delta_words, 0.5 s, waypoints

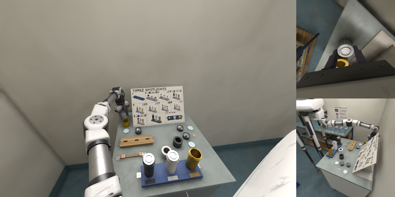R -194 548 624, 14 98 -10, 61 -1 79, 48. Base. Camera 1486, 0 51 86, 100 0 0

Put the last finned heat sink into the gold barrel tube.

R right 1 up 93 near 1 tipaway 0 close 10
